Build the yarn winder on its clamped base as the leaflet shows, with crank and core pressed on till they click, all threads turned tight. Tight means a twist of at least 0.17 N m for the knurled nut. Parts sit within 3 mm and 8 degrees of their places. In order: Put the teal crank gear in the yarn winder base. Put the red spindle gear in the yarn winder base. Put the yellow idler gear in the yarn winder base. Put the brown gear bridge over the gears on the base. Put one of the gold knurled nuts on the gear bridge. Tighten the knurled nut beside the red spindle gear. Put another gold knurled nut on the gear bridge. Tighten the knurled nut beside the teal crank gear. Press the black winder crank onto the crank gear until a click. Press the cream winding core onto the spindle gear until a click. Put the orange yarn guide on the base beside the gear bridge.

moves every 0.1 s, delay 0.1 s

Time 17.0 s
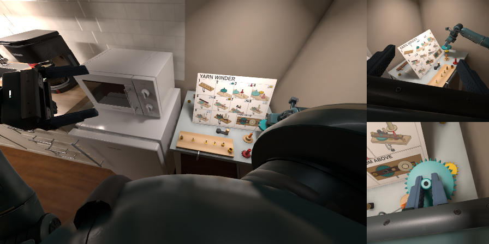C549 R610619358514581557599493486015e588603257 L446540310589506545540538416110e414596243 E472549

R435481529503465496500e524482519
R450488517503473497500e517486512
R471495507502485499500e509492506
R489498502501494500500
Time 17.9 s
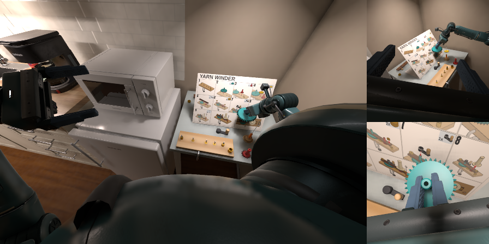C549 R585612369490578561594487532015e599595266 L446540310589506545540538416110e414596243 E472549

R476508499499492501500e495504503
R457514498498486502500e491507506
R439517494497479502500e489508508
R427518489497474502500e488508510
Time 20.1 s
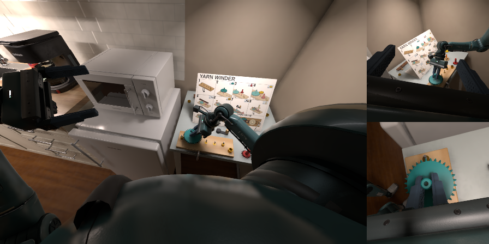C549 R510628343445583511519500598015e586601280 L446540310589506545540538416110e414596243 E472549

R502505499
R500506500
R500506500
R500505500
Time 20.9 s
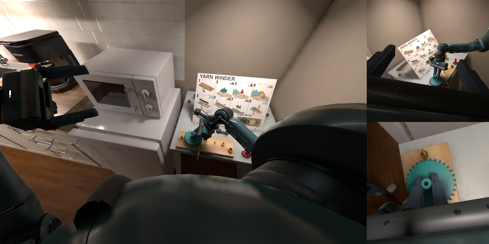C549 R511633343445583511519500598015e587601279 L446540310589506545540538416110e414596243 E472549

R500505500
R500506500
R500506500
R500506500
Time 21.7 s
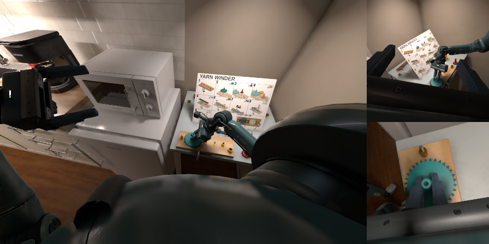C549 R511637343445583511519500598015e586602278 L446539310589506545540538416110e414596243 E472549

hold
hold
hold
hold
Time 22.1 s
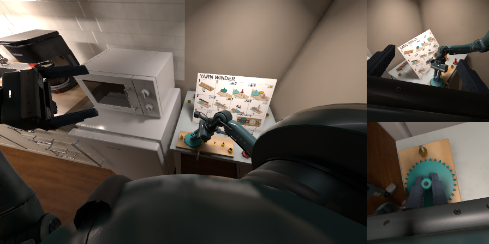C549 R511637343445583511519500598015e586602278 L446540310589506545540538416110e414596243 E472549

hold
R500500500500500500524
hold
hold
hold
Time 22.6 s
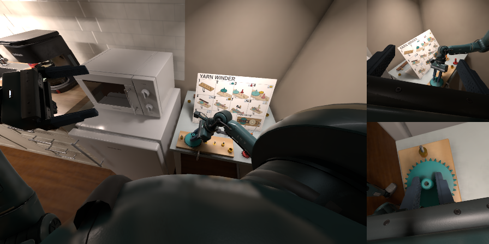C549 R511637343445583511519500598031e586602278 L446540310589506545540538416110e414596243 E472549

hold
hold
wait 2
R500490500
R500478500
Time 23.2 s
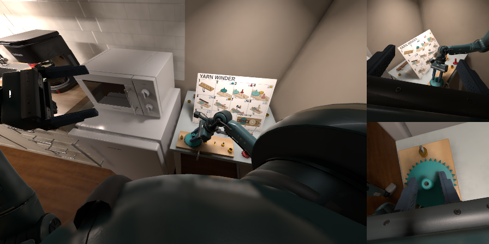C549 R511636342445583511519500598039e586602278 L446540310589506545540538416110e414596243 E472549

R501468500
R506465499499502500510
R519474496499508500500e511495492
R533489492499514500500e516496473
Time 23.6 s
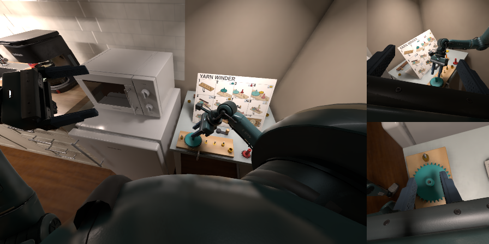C549 R513623342445583512522500598046e589599281 L446540310589506545540538416110e414596243 E472549

R541500490499516500500e518496461
R543504490500517499500e515495458
R544505490499518499500e511494456
R544505489499518499500e507494457
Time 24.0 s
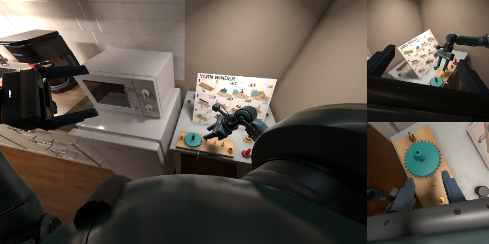C549 R531622338451584524545501589049e596597266 L446540310589506545540538416110e414596243 E472549

R544505489499517499500e504494458
R544505489499517499500
R544505489499518499500
R544505489500518499500
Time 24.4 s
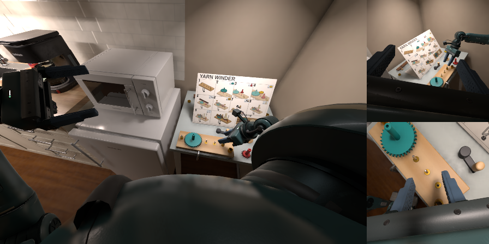C549 R550624333459584535567501574049e598594248 L446539310589506545540538416110e414596243 E472549

R544505489500517499500
R544505489499517499500
R543505489499517499500
R541505489499516499500
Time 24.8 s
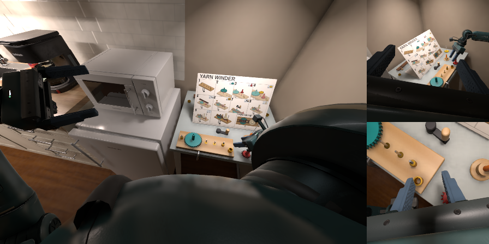C549 R569626329471585543584501554049e596591233 L446539310589506545540538416110e414596243 E472549

R531504491499512499500
R520503495500508499500
R510502498500505499500
hold
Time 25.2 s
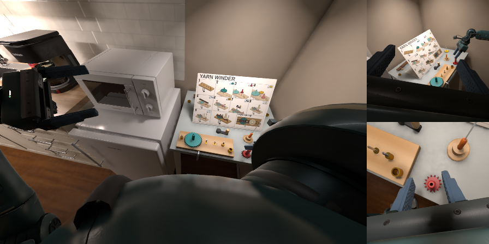C549 R581628326479586547592500540049e593589226 L446539310589506545540538416110e414596243 E472549

R500500500500500500500
hold
hold
R500508500
R499518499
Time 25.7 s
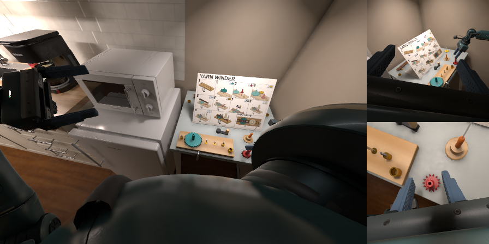C549 R582628326480586547592500539049e593589225 L446539310589506545540538416110e414596243 E472549

R499525499
R499527499
R500524500
R500517500
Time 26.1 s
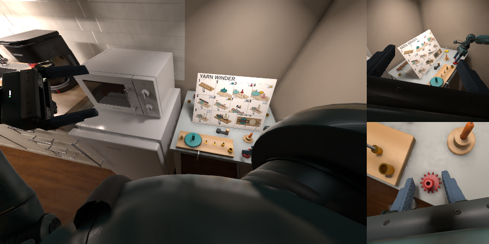C549 R581639325479586547592500539049e590591225 L446539310589506545540538416110e414596243 E472549

R500509500e494504501
hold
R500500500
hold
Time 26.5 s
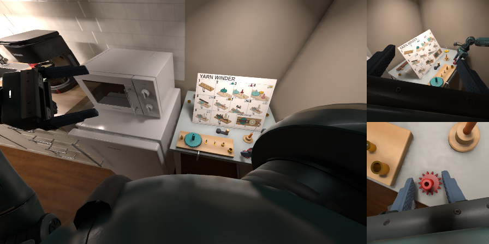C549 R582642326479586547592500539049e588592225 L446540310589506545540538416110e414596243 E472549

R500500500500500500460
R500500500500500500460
R500499500500500500460
R500499500500500500467
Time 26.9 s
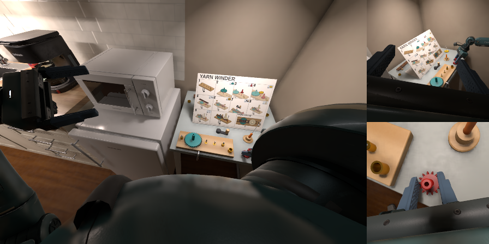C549 R582642326480586547592500539029e588592225 L446540310589506545540538416110e414596243 E472549

hold
hold
hold
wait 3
R500491500
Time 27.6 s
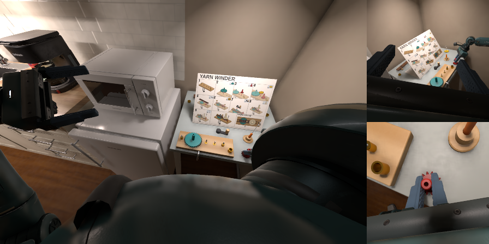C549 R582642326480586547592500539014e588592225 L446540310589506545540538416110e414596243 E472549

R499481500
R495473498500498500500
R487470495500496500500
R473475491500492500500
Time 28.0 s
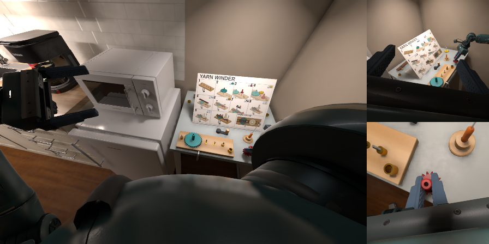C549 R580633325479586547591500541014e590591224 L446540310589506545540538416110e414596243 E472549

R461485489500488500500
R455492496500486500500
R455495507500486500500
R458497519500488500500
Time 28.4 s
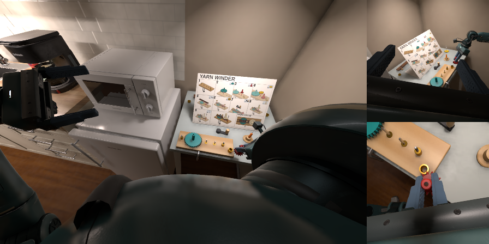C549 R563627322471586543583500556014e591590224 L446540310589506545540538416110e414596243 E472549

R462499527500490500500
R465500529500492500500
R468500527500493500500
R475500521500494500500
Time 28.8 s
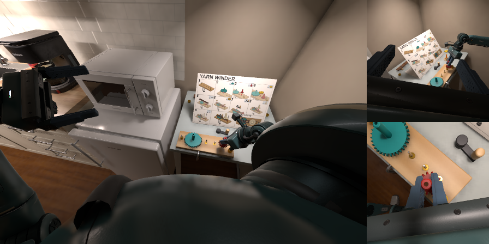C549 R547627333466586538574499568014e593597242 L446540310589506545540538416110e414596243 E472549

R484500514500496500500
R492500506500498501500
hold
hold
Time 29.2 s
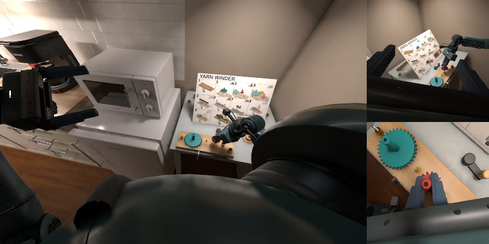C549 R541627338464586536570500571014e592600253 L446540310589506545540538416110e414596243 E472549

hold
R500500500
R500502500
R500505500
R500506499
